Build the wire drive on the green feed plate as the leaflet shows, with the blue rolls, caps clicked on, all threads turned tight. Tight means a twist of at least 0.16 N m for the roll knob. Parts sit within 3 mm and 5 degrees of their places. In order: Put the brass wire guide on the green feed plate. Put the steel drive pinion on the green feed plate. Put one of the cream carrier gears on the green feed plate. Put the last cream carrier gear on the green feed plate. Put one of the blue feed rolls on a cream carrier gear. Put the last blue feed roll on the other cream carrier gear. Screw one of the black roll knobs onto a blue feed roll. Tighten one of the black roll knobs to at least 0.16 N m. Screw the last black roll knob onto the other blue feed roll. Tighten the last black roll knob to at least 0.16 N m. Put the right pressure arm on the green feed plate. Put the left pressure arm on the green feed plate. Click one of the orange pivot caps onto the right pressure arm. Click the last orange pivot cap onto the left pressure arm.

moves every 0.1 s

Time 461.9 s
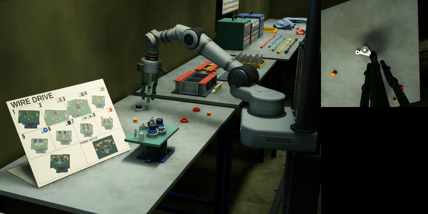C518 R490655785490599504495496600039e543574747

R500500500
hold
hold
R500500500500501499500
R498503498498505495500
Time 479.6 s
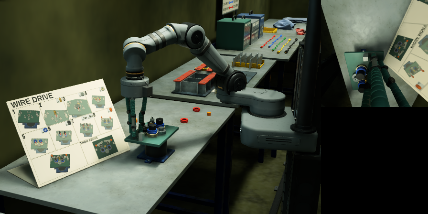C518 R483641631500600498406499465025e533559664

R501495500
R501485500
R500478504499501503515
R500475512498504508500
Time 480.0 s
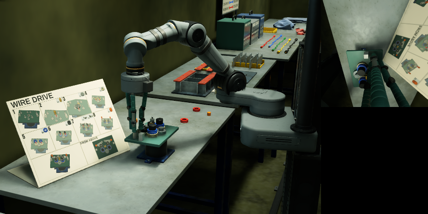C518 R483635632498600498406497466025e534556665

R501479523498507512500
R500486533497510514500
R500493537497512514500
R500497538496513512500
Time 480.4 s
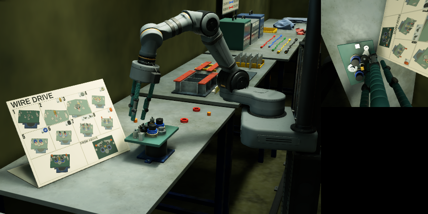C518 R483629645478597496405477480040e549548678

R500500538496514511500
R499502538496516509500
R499502537496517508500
R499503537496518506500
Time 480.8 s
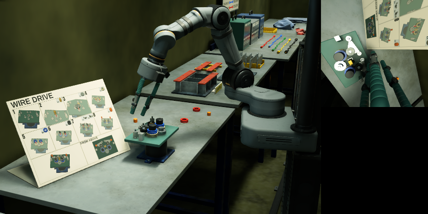C518 R482629661463593497407463504040e560544690

R499504537496518505500
R498505536495518504500
R498505535495518503500
R498505535495518502500
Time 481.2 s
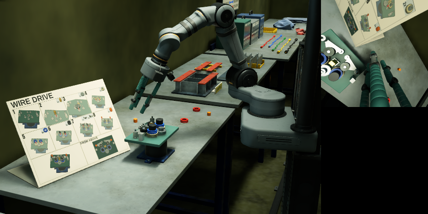C518 R482631676457590501415458531040e565543696

R498505535496519501500
R498506535495519500500
R498507535495518500500
R498508536495518500500e498506512
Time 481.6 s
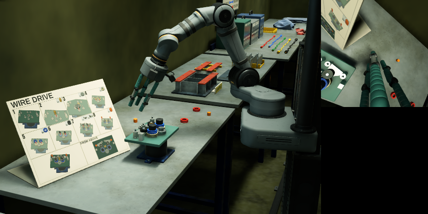C518 R481634692457590506427461557040e565544701

R498508536495518500500
R498508537495519499500
R497509539494519499500
R497511541494518499500
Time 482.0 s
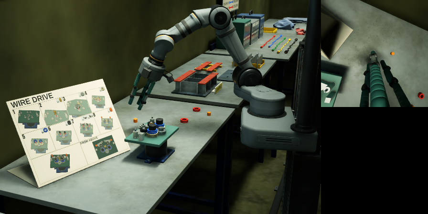C518 R480637706460591510443467575040e562546706

R498513545493517500500
R497516548493517499500
R497519548493514498500
R497522543493510499500
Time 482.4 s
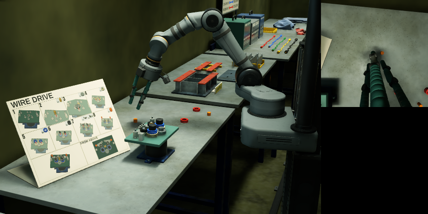C518 R478644728466593509466478591040e557551715

R498523534495506500500
R499523520
R499519508500500500500
R500513502
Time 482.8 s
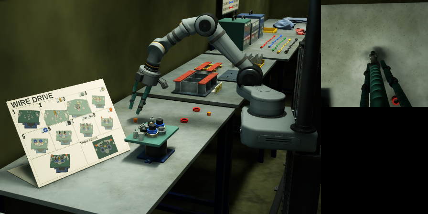C518 R478653738466594506471483594040e553556722

R501506500
R501502500
hold
hold
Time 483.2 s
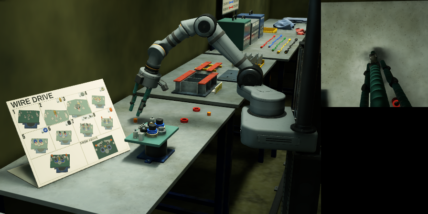C518 R478656738466594507470483594040e553557722

hold
hold
R498507498500500500496
R496514497500500500492
R497518497
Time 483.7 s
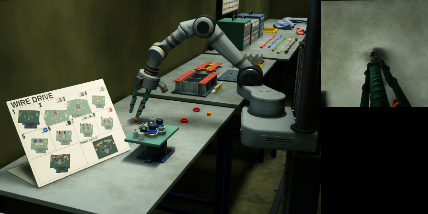C518 R477659738467594507470483594033e551558722

R498516499500499500494
R500513500
R501509500e500507502
R501506500
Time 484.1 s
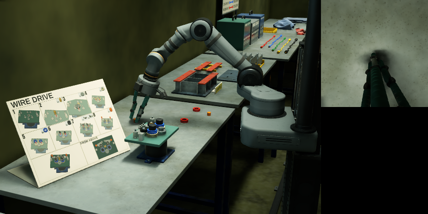C518 R477665737467594506470483594027e549561723

hold
R500500500
hold
R500500500500500500483
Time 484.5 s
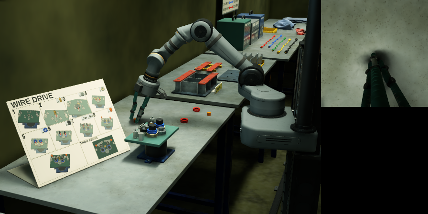C518 R477665737466594506470483594027e549562723

hold
hold
hold
hold
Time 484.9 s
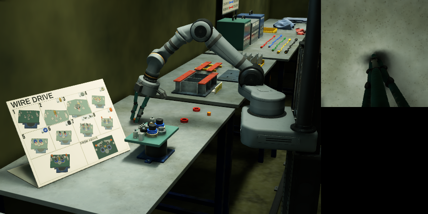C518 R477665737466594506470483594019e549562723

hold
hold
hold
R500490499501501501500
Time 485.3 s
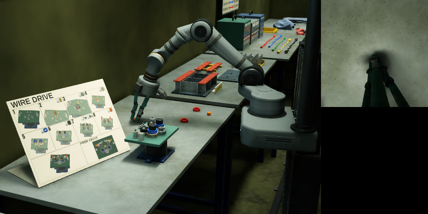C518 R477665737466594507470483594018e549562723

R501479496503501502500
R505470485505501504500
R508466473506501505500
R511466464505501504500
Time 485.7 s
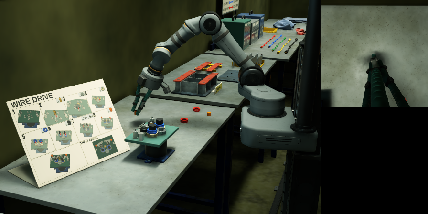C518 R479651729460591514473474593018e557554717

R513468458502500503500
R513472455499500502500
R514475453
R514478451496500499500
